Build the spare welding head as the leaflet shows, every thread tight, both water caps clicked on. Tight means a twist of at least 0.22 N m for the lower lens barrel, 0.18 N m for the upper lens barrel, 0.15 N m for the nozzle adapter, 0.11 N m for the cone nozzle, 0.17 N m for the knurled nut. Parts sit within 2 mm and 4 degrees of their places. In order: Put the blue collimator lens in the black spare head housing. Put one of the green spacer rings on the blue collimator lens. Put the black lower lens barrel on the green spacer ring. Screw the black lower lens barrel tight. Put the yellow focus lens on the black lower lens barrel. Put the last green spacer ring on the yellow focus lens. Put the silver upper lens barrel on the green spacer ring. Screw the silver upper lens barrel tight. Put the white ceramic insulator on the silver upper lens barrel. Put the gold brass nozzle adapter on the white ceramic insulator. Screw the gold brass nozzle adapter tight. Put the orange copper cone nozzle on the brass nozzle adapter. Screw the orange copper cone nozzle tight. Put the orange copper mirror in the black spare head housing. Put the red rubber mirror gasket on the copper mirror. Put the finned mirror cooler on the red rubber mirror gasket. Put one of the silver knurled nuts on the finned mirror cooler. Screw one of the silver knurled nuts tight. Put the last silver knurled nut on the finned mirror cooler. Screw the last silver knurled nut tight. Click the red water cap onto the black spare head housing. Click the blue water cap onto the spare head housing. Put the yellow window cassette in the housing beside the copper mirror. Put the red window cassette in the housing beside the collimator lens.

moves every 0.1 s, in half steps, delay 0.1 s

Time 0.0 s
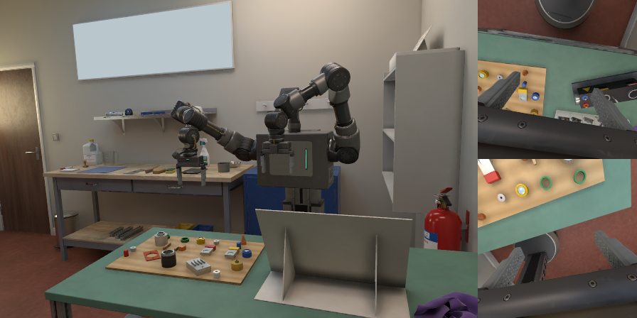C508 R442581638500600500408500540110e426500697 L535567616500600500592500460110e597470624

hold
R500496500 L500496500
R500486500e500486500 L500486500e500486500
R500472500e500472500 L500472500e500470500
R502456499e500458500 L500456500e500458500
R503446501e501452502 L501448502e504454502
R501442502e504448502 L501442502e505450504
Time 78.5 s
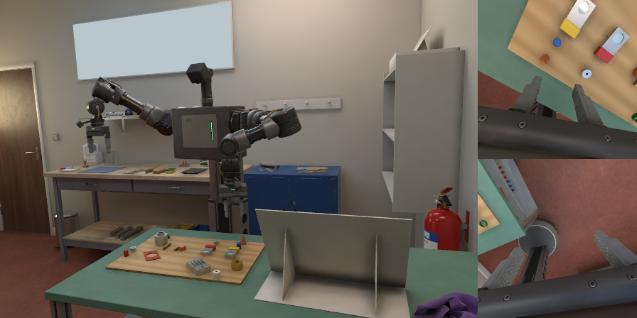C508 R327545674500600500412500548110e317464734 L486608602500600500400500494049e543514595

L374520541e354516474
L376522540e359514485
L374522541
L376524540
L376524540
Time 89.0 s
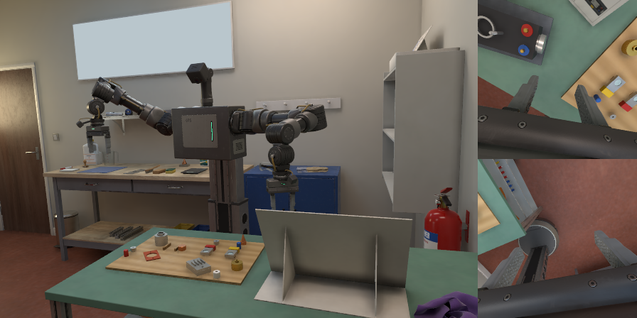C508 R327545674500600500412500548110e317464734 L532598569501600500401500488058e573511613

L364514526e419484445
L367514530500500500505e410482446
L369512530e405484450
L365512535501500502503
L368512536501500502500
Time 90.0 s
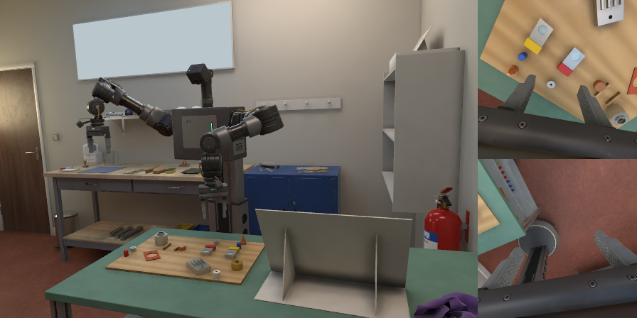C508 R327545674500600500412500548110e318465734 L467604586500600500401500488066e525511590

L372512550e370506499
L377516549
L374518549
L375524550
L377530549
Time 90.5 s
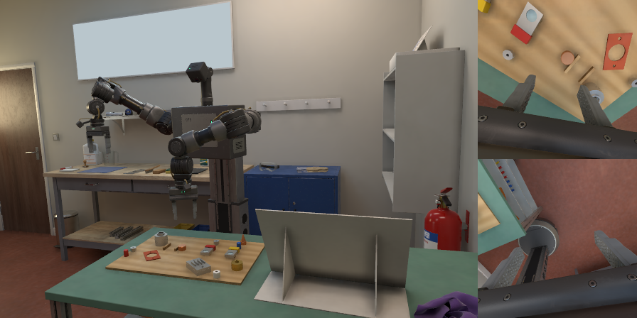C508 R327545674500600500412500548110e317464734 L436608598500600500401500488066e494513590

L385538546
L399546539
L424548530
L454546518
L478538507
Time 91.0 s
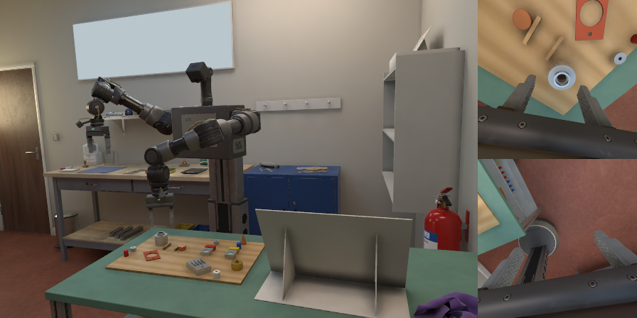C508 R327545674500600500412500548110e317464734 L412618608501600500401501488066e467522600

L496522501
hold
L502500499
hold
hold
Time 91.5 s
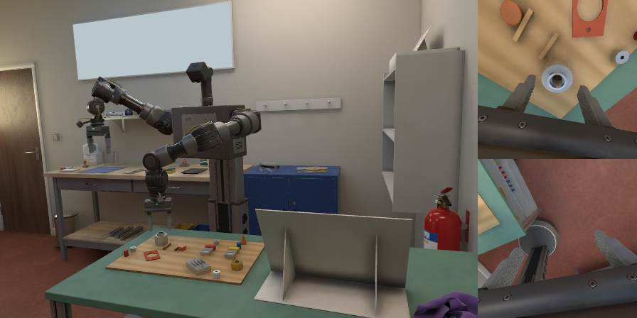C508 R327545674500600500412500548110e317464734 L410622608500600500401500488066e464526602

L500514500
L502528499
L502544499
L502550499
L501548502
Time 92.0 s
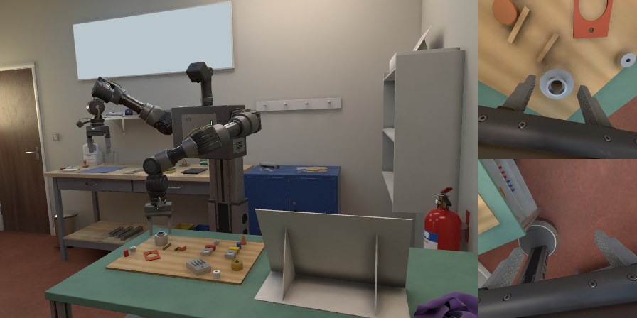C508 R327545674500600500412500548110e317464734 L410628608500600500401500488066e464529602

L500536500
L500518500
hold
hold
L500500500500500500460
L500500500500500500460
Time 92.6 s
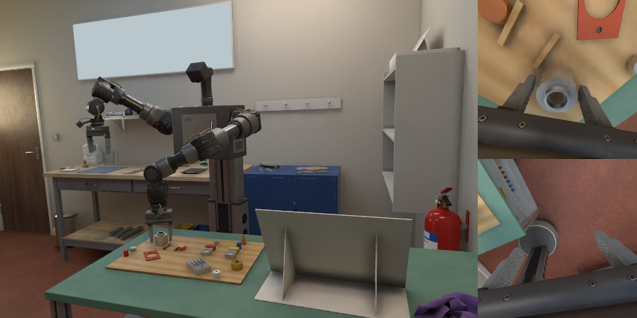C508 R327545674500600500412500548110e317464734 L410634608500600500401500488066e463535604

L500500500500500500460
L500500500500500500460
L500500500500500500490
L500500500500500500490
L500500500500500500490
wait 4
L503482501500498500500
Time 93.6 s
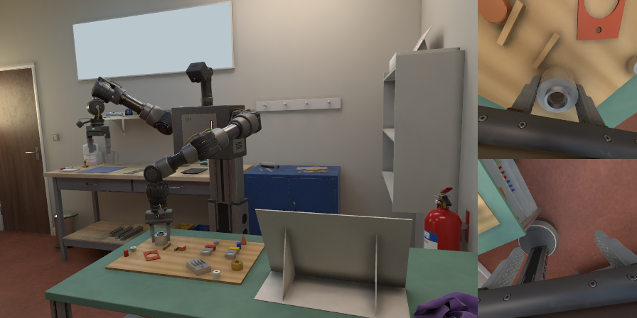C508 R327545674500600500412500548110e317464734 L410634608500600500401500488052e463535604

L511464498500492500500
L537446490500480500500
L570440483500468500500
L600442478500456500500
L618448473500446500500e617468452
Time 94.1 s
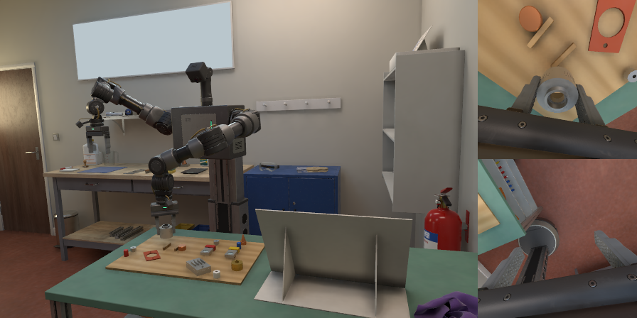C508 R327545674500600500412500548110e317464734 L419624606500600499404500473052e471530599

L627458472502440499500e617456460
L629460471502436499500e622454468
L627464472502432499500e629464478
L630466473502428499500e637476487
L629470471500426500500e628466495
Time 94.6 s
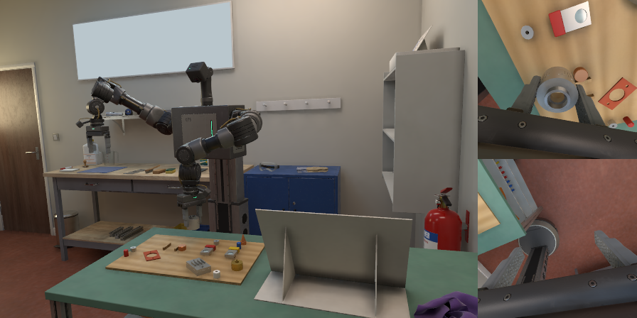C508 R327545674500600500412500548110e317464734 L449614599500600500430499428052e501521590

L633472470502422499500e629460504
L631470470502420499500
L629472471502418499500
L630476473500418500500
L629476471500418500500
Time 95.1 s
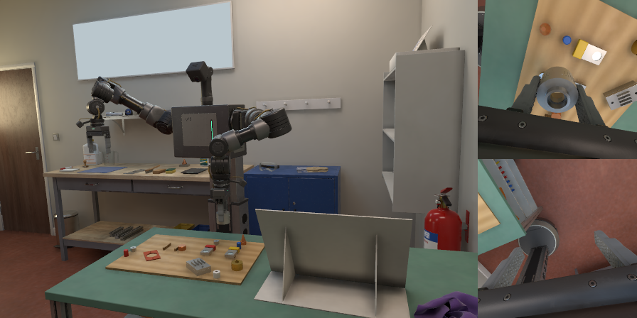C508 R327545674500600500412500548110e317464734 L481607591500600500490500400052e533514592

L631476470500416500500
L631474470499414498500e614488557
L630476473499416498500e600492562
L629476471500416500500e593496566
L629478471502416499500e588500565
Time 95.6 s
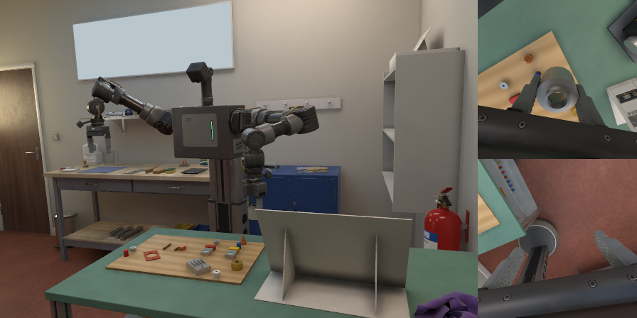C508 R327545674500600500412500548110e317464734 L513601584500600499558500418052e563512605

L629478471500416500500e576504565
L630480473500418500500e563506564
L629480471499420498500
L631482470501420497500
L631482470501422497500
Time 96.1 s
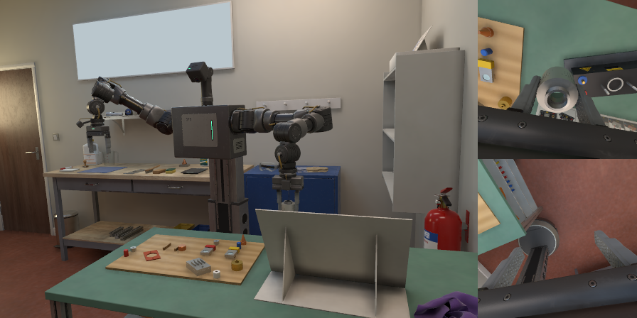C508 R327545674500600500412500548110e317464734 L544596577499600500597501475052e581513620

L629484471499426498500
Re500502500 L632484469499428498500e518496524
L631488470499432498500e508494512
L631488467499434498500e495492496
L632494469501438497500e485492481
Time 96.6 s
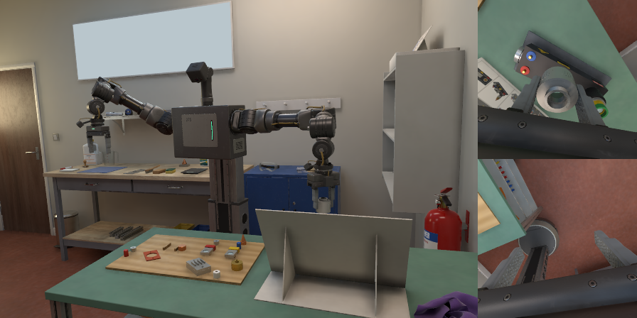C508 R327545674500600500412500548110e317464734 L576593570499600500593501536052e587513627

L623500470501444497500e473490463
L611510473499452498500e458494454
L592518476499464498500e448502443
L562524481498476497500
L533524488499488496500
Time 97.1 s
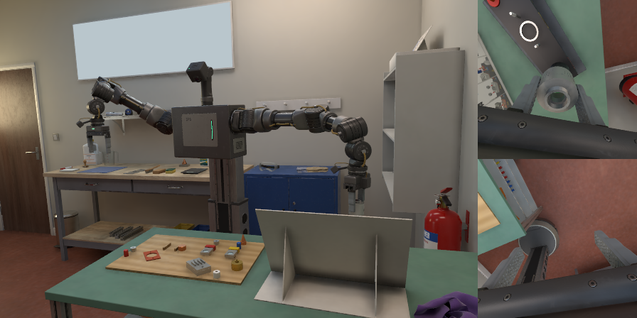C508 R327545674500600500412500548110e317464734 L603595564498600500570501571052e579512619

L510516493501494497500
hold
L499500498
hold
hold
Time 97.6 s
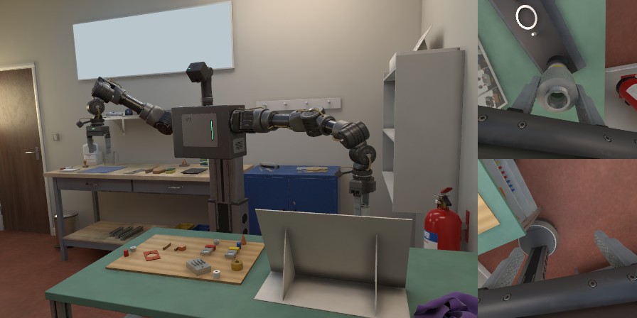C508 R327545674500600500412500548110e317464734 L606598563500600500567500574052e575515614

L500502500
L500508500
L498518501
L498526501
L499530503
